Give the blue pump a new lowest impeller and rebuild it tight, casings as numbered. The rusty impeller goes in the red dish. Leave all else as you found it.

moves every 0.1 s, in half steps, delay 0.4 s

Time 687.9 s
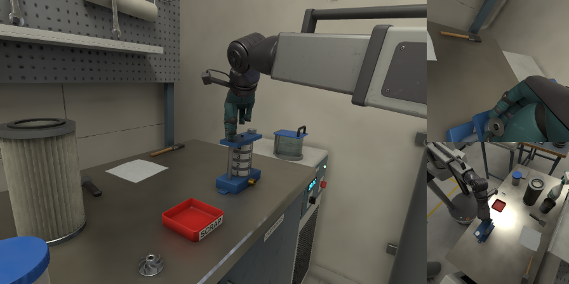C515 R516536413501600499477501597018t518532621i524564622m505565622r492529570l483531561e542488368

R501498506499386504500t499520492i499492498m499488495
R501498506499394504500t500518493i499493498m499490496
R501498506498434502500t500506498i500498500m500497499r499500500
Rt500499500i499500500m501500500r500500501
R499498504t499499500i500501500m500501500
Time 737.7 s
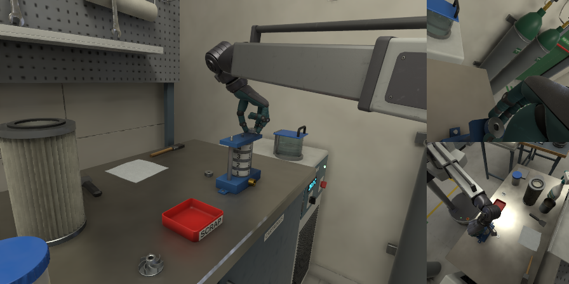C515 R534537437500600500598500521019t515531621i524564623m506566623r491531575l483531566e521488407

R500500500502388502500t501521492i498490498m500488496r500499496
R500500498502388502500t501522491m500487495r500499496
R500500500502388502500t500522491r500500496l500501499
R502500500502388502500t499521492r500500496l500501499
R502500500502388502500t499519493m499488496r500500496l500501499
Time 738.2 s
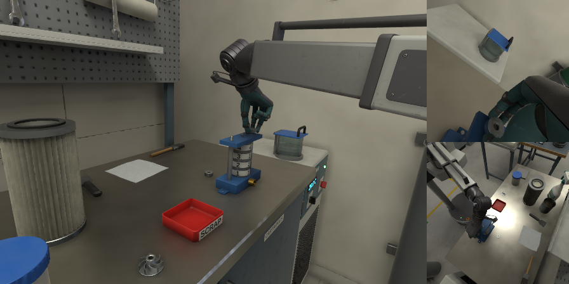C515 R534536437500600499552501585019t516530622i524564622m506565623r491529570l484530559e538488389

R502500500500386502500t499517494i499491498m499489496
R502500500500386502500t498516494i499492498m500490496r500500497
R502500500499388504500t498514495i499493498m500491496
R502498502499388504500t498512496m500492497
R502498502499392504500t498509497i499495499m500493498
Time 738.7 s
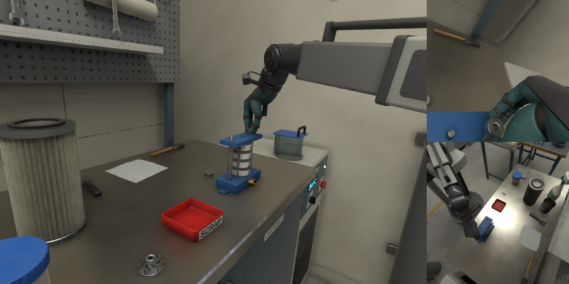C515 R534536436501600500454501589019t517531621i524564623m506566623r492529566l483531557e561488393

R502498502500430502500t500504499i500498500m500497499r500500499
R502498502498478502500t501500500i500501500m501500500r500500501
R500500500498536500500m500501500r500500501
R498500500498584500500t499499500r500500499
R498500500498606500500i499500500m500501500r500500499
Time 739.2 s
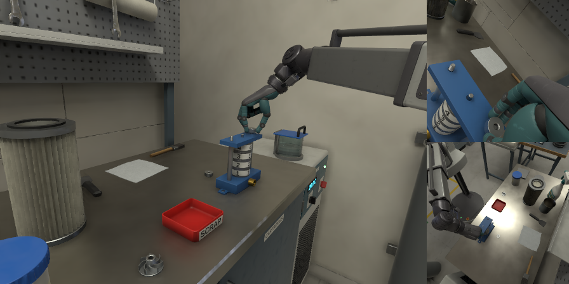C515 R534536436500600501401500511020t516531622i524565623m506566623r492528565l483531556e569488414

R498500502500612500500t500497500i500502500m500502500
R498500502500612498500t500493500i499506500m500506500r500500503l500500502
R496500501500612498500i499507500m500505500r500500505l500499506
R496500501502612498500t499496500i499504500m500503499r500502508l500500506
R496500501502612498500i500501500r500502507l499501509
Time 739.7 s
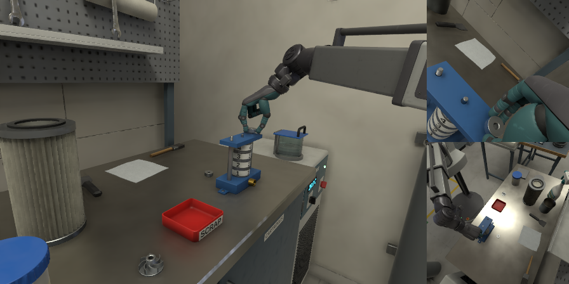C515 R534536436500600499422501562024t516529622i524567623m506568623r492528565l483531557e565488397

R495498503501612496500r499502505
R497498504501614496500t500502500i500499500m500499500r499501505l499501507
R497498504501614496500t500505500i500495500m500495500
R497500504498612498500i500495500
R497500504498612498500t500504500i500495500m500495500
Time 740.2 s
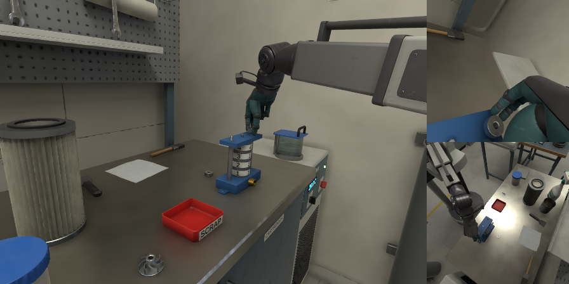C515 R534536436499600499512501599036t515523622i524573623m506574623r492530574l482531565e544488387

R500500502498608498500t500504500i500495500m500496500
R498498502498572498500t500504500m500496500
R498498502496526497500t500505498m500498499r500500499
R500500500498466498500t502514495i499493498m500494497r500499496l501500498
R500502500500416500500t503521492i498489497m499490496l502499496
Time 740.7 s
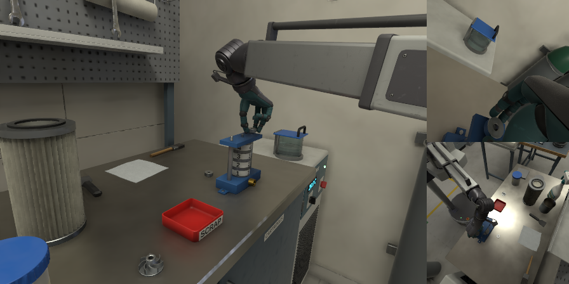C515 R534536437499600501591501541025t515528622i524567623m506568623r491531578l482532570e523488403

R500500498500394500500t503522492i498489497m500490496r501499496
R500500500500388500500t502522492i498488497m500489497r501499496l502500496
R500500500500388502500r500499496l502500496
R502500500500388502500r500499496l501500496
R502500500502388502500t500521492r500499496l501499496
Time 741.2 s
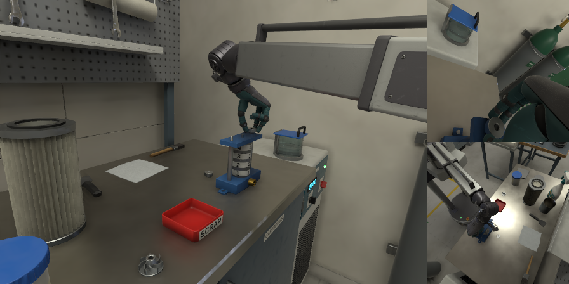C515 R534536437500600500582500557020t516530621i523565623m506565622r491530576l482531567e528488395

R500500500502386502500
R500500500502386502500t499519492m500492496r500499496l500500497
R502500500499388504500t499518493i499489497r500499496
R502500500499388504500t499517494m500492497r500499496
R502498502499386504500t499518493m500491497r500500497l500501499
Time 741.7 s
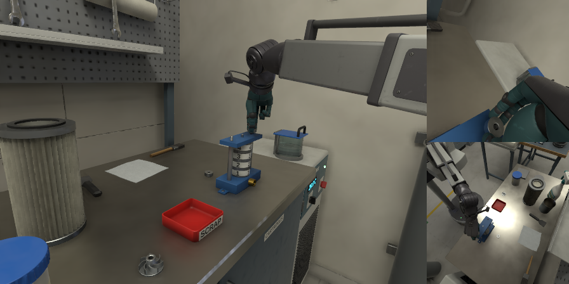C515 R534536436501600499494501600019t517531621i523565623m506565623r492529570l484530561e553488388

R502498502500386502500t499520492i498488497m500489496
R502498502500392502500t499516494i498490498m500491497
R500498502499430504500t500506498i499496499m500497499r500499500
R500498502t501500500i500501500m500501500r500500501l500499501
Rt500499500
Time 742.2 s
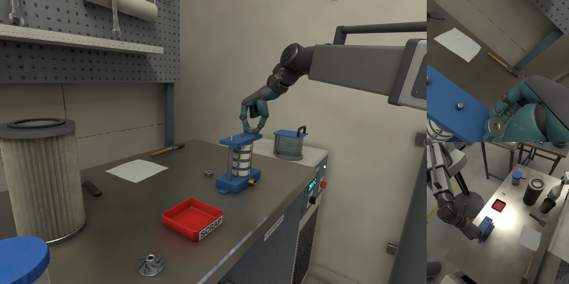C515 R534536436501600500411501546019t516531621i524565623m506566622r492528566l483531557e568488406

R500498502498500500500i500501500m500501500
Rt499499500m500501500
Rt499498500i500502500m500503500
Rt499494500i500506500m500506500r500500503l500500502
Rt499494500i499506500m500505500r499502505l500499505
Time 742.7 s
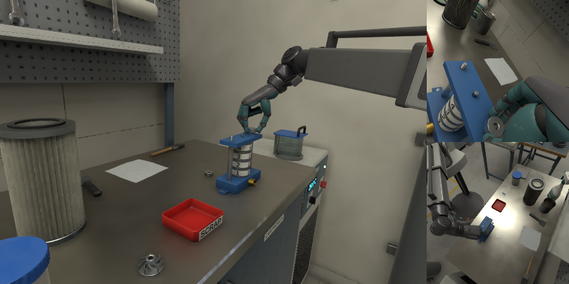C515 R534536436500600500400500507023t517529622i525567623m506567623r492528567l483530558e569488415

Ri499503500m500502500r500501505l500501508
R498500500500502500500r499502506l499502506
R498502500500536500500t500499500r500502505l499502507
R498502500498580498500r499502504
R498500498498606498500l500501504
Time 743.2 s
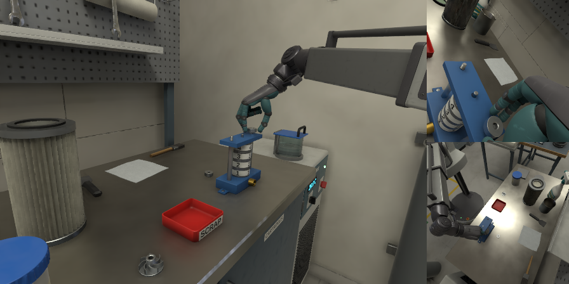C515 R534536437500600500400500507034t515524622i524573623m506573623r492529571l483530561e569488415

R496500499500612498500
R496500499502612498500
R496500501502612498500l500500501
R496500501502612498500
R498498502502612498500
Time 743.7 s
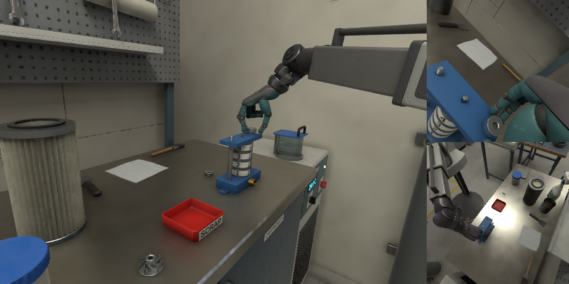C515 R534536436501600498421501561035t515523622i524573623m506573623r491531578l482532569e565488398

R498498502502612498500
R497498504501612496500i500498500m500499500
R497498504501612496500t500504500i500495500m500496500
R497498504501612496500i500494500m500495500
R498500502498612498500i500494500m500495500
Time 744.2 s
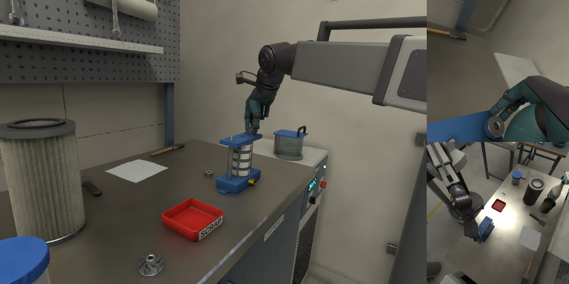C515 R534536436499600499510501599035t515523622i524573623m506573623r491531578l481532570e545488387

R500500502498610498500t500503500i500495500m500495500
R500498502498576498500t500503500i500497500
Rt500503500
R500500500498472498500t500499500i500498500m500499500
R500502500500422500500t500507498i499494499m500495498r500499498l501500500
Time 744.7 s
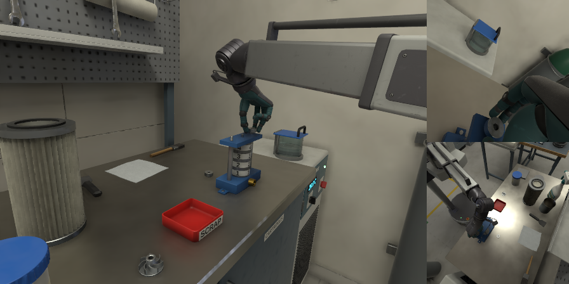C515 R534536437499600500590501543025t515526622i524566623m506567623r491531578l481532570e523488403

R498500498500396500500t501516495i499490498m500491497r501499496l502499497
R500500498500388500500t502523491i498487496m500488495l502499496
R500500498500386500500t501521492i498488497m500489496r500499496
R500500498502386502500t501520493r500499496l502499496
R502500498502386502500r500499496l501500496
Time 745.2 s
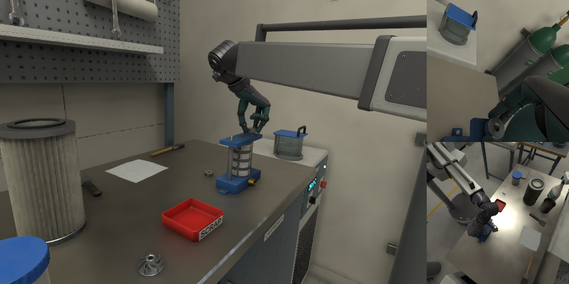C515 R534536437499600500584501555021t516528621i524563623m506565623r491531578l482532569e528488396

R502500498502386502500t500517494i498489497m499490496r500499496l501500496
R502500498502388502500t499514496i499491498m499492498r500499496l501500496
R502498498501388504500t499511497i499492498m499494498r500499496
R504498501499386504500t499509497i499493498m500494498r500499496l500500497
R504498501500386502500t499507498i499494499m500495498r500499496
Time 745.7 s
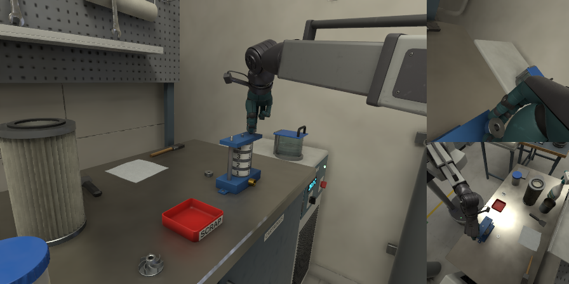C515 R533536437501600499495501600019t517530621i524563623m507564623r492530572l484531563e552488388

R504498503502386502500t499505499i499495499m500496499
R504498503499390504500t499504499i499496499r500500498l500500501
R504498503499426504500t500502500i500498500m500498500r500501500l500500501
R504498503500472502500t500501500i500501500m500500499r500500501
R502498502498530500500t499500500m500501500r500500501
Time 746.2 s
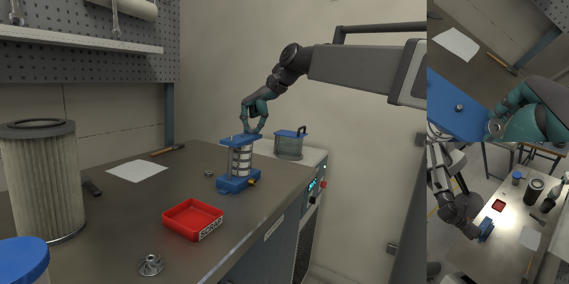C515 R534536436501600500412501548020t516529622i524563623m506565623r492528567l483530558e568488405

R500500502498580500500t499499499
R498500500500606500500i499500500m500501500
R498500500500612498500t500497500i500502500m500502500
R498502502500612498500t500494500i499507499m500505499r500501502l500500502
R498500502500612498500t500494500i499510499m500506499r500500503
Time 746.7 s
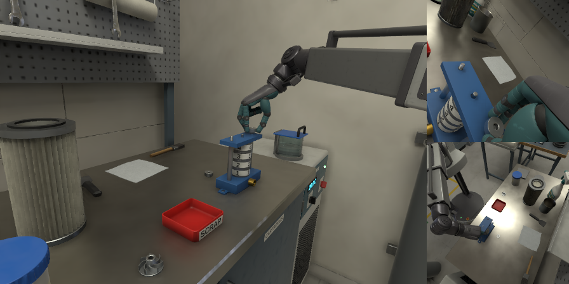C515 R534536437500600500403500525022t516528622i525565623m506567623r492528568l483530558e569488407

R498500502502612498500t500496500i499507499m500504499r500500503l500501508
R498498502503612496500i500502500r499502507
R496498501501612496500r499503506l499501505
R497498504500612498500t500501500i500501500r499502505l499502506
R497500504500612498500t500505500i500498500m500496500r500501503
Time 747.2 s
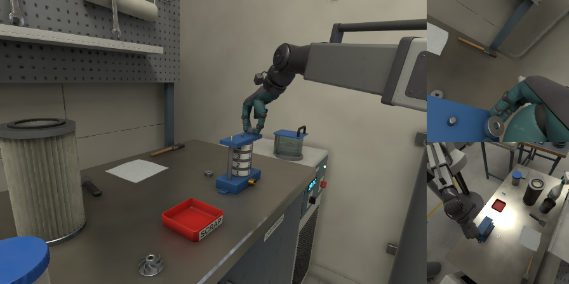C515 R534536436499600498470501595035t515523622i524573623m506573623r492528570l483530560e554488388

R497500504499612496500i500495500m500493500
R497498504499612496500i500491500m500496500
R497498504499608496500t500503500i500496500m500496500
R500500502498574498500t499503500i500496500m500496500
R500500500496532497500i500497500
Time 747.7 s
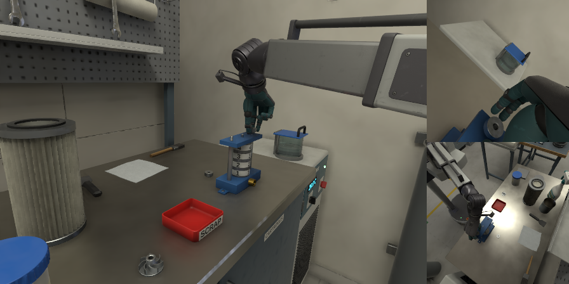C515 R534536437498600500566501575033t515524622i524573623m506571622r491531578l482532570e530488394

Rt500503500m500501500
Rt501505499m500498499r500500498
R498500502500496500500t501511497i499496499m500494498r500499496l501499497
R500500502500464500500t501508497m500495498l502499496
R500500500500420502500r500499496
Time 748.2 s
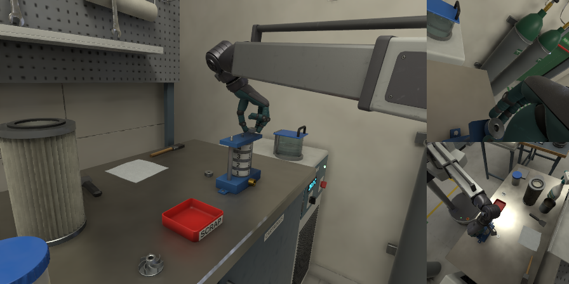C515 R534536437500600500598500520023t515528622i524566623m506566623r492531578l482533570e521488407

R500500498500394502500t500508497m500494498r500499496l502500496
R500500498502388500500t499509497i500497499r500499496l501499496
R500500498502388502500t498511497i500496499r500499496l501499496
R502500498502388502500t498512496i500495499m500494498r500499496l501499496
R502500500502388502500i499495499r500499496l501500496
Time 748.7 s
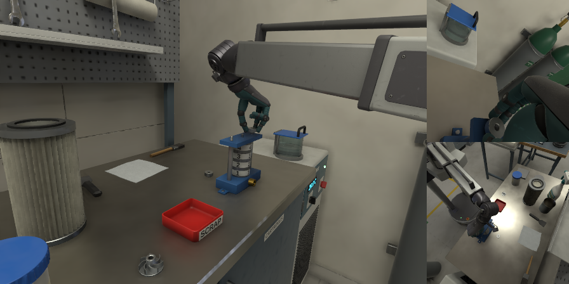C515 R534536437500600499583501556020t517530621i523564623m506566622r492530575l483532566e528488396

R502500500502388502500r500499496
R502500500502388502500t497511496r500499496l500500498
R504500501502388502500
R504498501499388504500r500500497l500500499
R504498503499386504500
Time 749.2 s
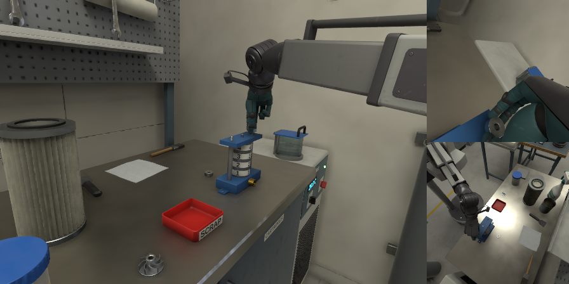C515 R533536436501600499495501600019t517531621i524564622m506566622r492529569l484531559e552488388

R503498505499386504500
R501498504500390502500t498508497i500496499
R501498504500426502500t499504499i500498500m500497499
R501498504498474502500t500501500i500501500m500501500r500500501
R500498502498532502500t499500500
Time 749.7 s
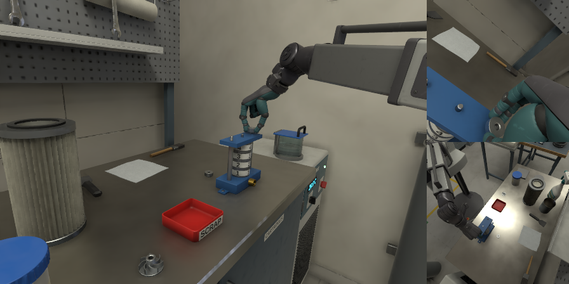C515 R534536436501600500412501547019t517531621i523564623m507566622r492528566l483531557e568488406

R500500502498580500500t499499500i499501500m500501500
R498500500498604500500m500501500r500500499
R498500500500612498500t500498500i500502500m500502500r500500499
R498500502500612498500t500495500i500504500m500505500r500500502l500500502
R496500501502612498500t500494500i500506500m500504500r499501506l499500506
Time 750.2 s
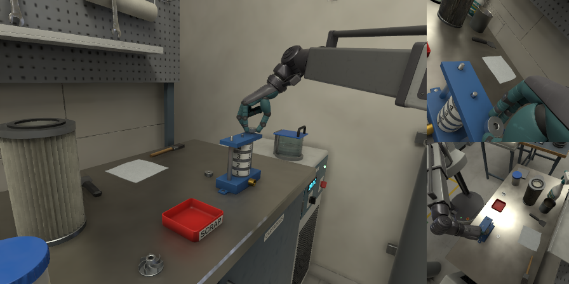C515 R534536437500600500403500525023t517529621i524566623m507568623r492528566l483531557e569488407

R496500501502612498500t499495501i500504500l499501510
R496500501500612498500
R497500504501612496500r500501503
R497498504501612496500t499502500i500499500m500499500r500502505l500501506
R498498502501612496500t500506500i500496500m500496500l500501505
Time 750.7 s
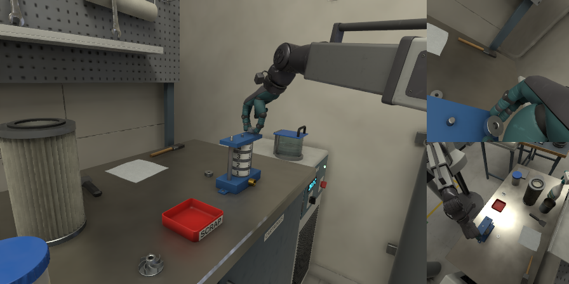C515 R534536436499600499470501595033t516524621i523572623m507573623r492528570l483530561e554488388

R498498502499612496500i500495500m500495500
R497500504498612498500t500505500i500495500m500495500
R499500504498610498500t500504500i500495500m500495500
R500500502496576497500t500502499i500499500m500499500
R500500502496532497500t501507498i500497500m499497499r500500498l501500499
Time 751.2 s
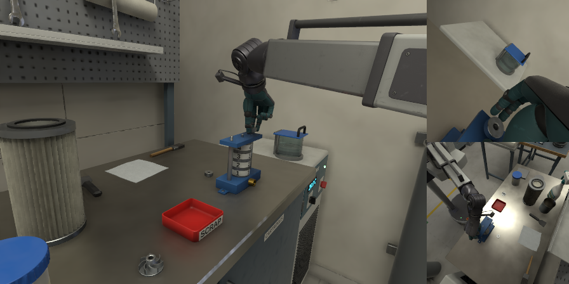C515 R534536437499600500566501575030t515526622i524570623m507570623r492531578l482532570e530488394

R500500500498472498500t502513496i499495499m499494498r500499496l501499496
R500500500500420500500t502515495i499493498m499492497l502499496
R500500498500396500500t502515495i499493498m500491497r500499496l502499496
R500500498500388500500t500514495r500499496l502500496
R500500500500386502500t499514496r500499496l501499496
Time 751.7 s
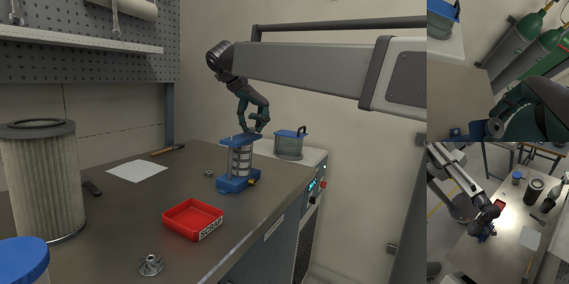C515 R534536437500600500597500523022t515529622i524566623m506567623r492531578l482532570e522488405

R502500500502388502500t498514496r500499496l501499496
R502500500502388502500m500493498r500499496l500499496
R502500500502386502500
R502500500502386502500t497514495r500499496
R502498500502388502500m500492497r500499496l500501499
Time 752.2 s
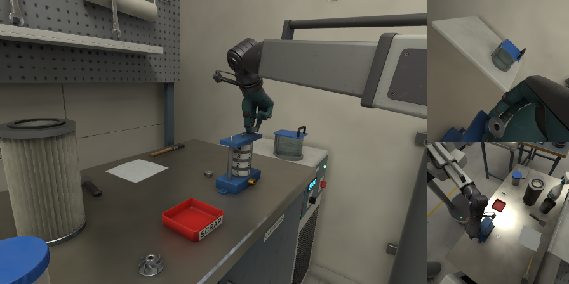C515 R533536437500600499536501593019t517531622i523564622m506566622r492529572l484530562e542488388

R502498500500386502500
R502498502499386504500
R502498502499386504500t498513496r500500497l501501499
R502498502499390504500t498511496i499494499m500492497r500500498l500500499
R501498504499424504500t499505499i500498500m500497499r500500499
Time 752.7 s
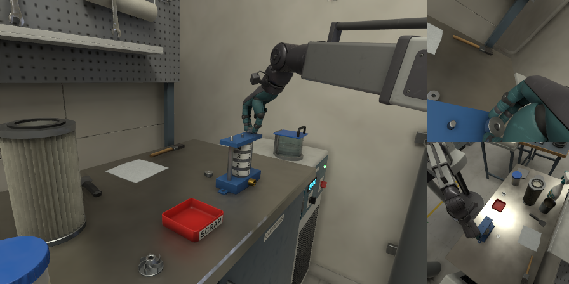C515 R534536436501600500439501579019t516531622i524564623m506566623r492528567l483530558e564488396

Rt501500500i500501500m500501500r500500501l500500501
Rt499500500l500500501
R500498502t499499500m500501500
Ri500501500m500501500
Rt499498500i500502500m500502500
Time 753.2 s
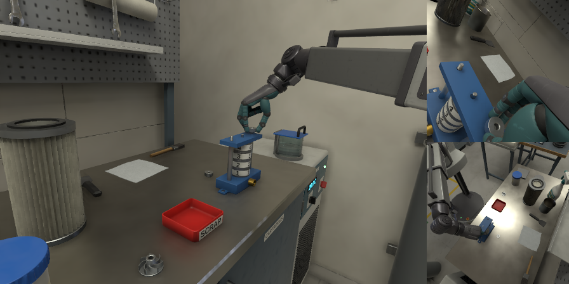C515 R534536436500600500400500507020t517531622i524565623m506567623r492528565l483531557e569488415

Rt500493500i500506500m500505500r500500503l500500502
Rt499493500i500507500l500501505
Ri500505500r499502508l500501507
Ri500501500r499502507l500501507
R498500500500528498500r500501503l500500504
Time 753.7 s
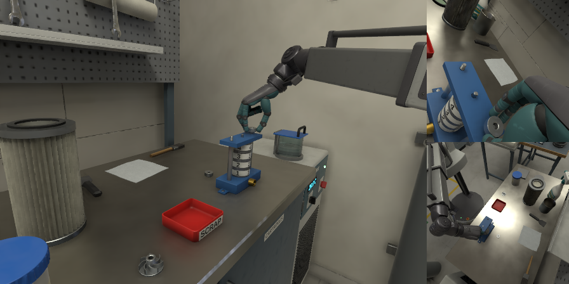C515 R534536437499600500400499506028t516527622i524569623m506571623r492528567l483531558e570488415

R498502500498572498500r500501502l500500502
R498502498500602498500r500501502l500501502
R498500500500612498500l500501502
R496500499502612500500r500501502l500501505
R496500501502612498500
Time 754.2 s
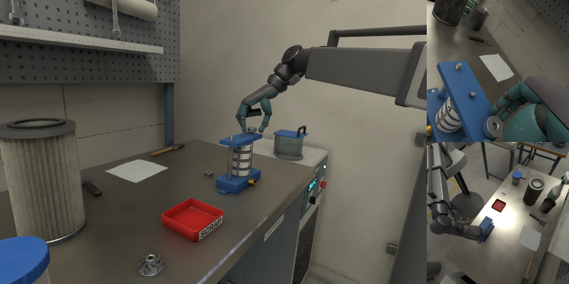C515 R534536437500600499405501530036t515522622i524573623m506574623r492530575l483531566e569488409

R496498501502612498500l500500502
R498498502502612498500l500500501
R498498502500612498500
R497498504501612496500t500501500m500499500
R497498504501612496500t500504500i500496500m500495500
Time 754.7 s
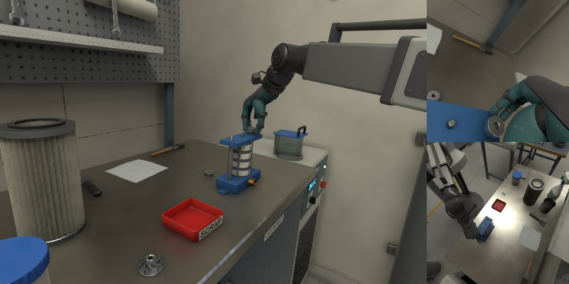C515 R534536436500600499476501597036t515522622i524573623m506574623r492531578l482532570e555488389

R497498504501614496500t500505500i500495500m500494500
R500500502501614496500t500505500i500495500m500494500
R498500502498612498500t500504500i500495500m501495500
R500498502498584498500t500504500i500496500
R499498504498540498500t500503499i500498500m500498499r500500499
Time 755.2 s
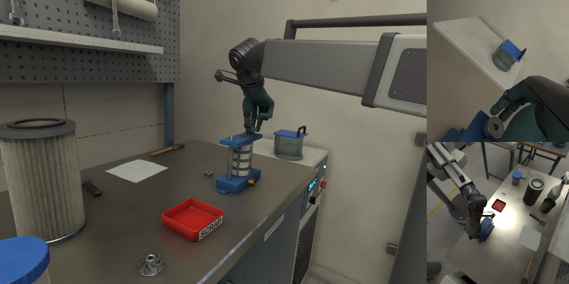C515 R534536437499600500570501571030t515525622i524570623m506570623r492531578l482532570e531488394

R500500500498484500500t501509497i499497499m499495497r500499497l501500498
R500500500498430500500t501514495i499495498m499492496r500499496l501499496
R500500498500398500500i499495498m500492497r500499496
R500500498502388500500t500513496i499494499m500492498r500499496l501499496
R502500498502386500500r500499496l501500496
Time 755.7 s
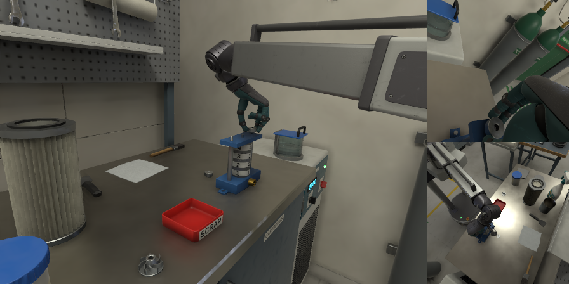C515 R534536437499600500596501527021t516529622i524565623m506566623r492531578l482532570e522487405

R502500498502386502500t499513496r500499496l501500496
R502500498500388502500r500499496l501500496
R502500500502388502500t498513496m500492497r500499496l501500496
R502500500502386502500r500499496l501500496
R504500501502386502500r500499496l500500497
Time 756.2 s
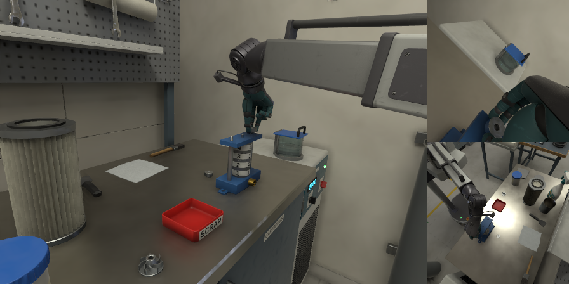C515 R533536437500600499530501595020t517530621i523564623m506565623r492529572l483531563e541488388

R504500501502388502500
R504498503499388504500t498512496r500500497
R504498503499386504500
R504498503500386502500
R501498504500416502500t499506498i500497499m500496498r500500499
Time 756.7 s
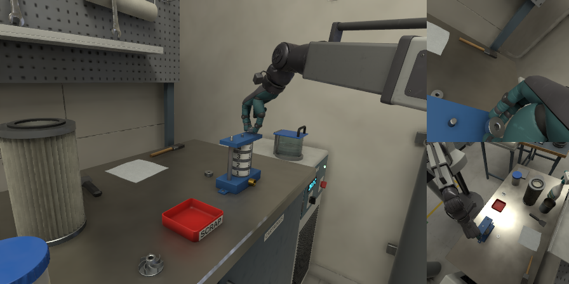C515 R534536436501600500434501575020t516530622i523565623m506565623r492528567l484531557e563488395

R501498504t501500500i500501500m500499500r500500501
R500498502498520502500t500499500m500501500
R500500502498570500500m500501500
R498500500500600500500t499499500i500501500m500501500
R498500500500610498500t500499500i500501500m500501500
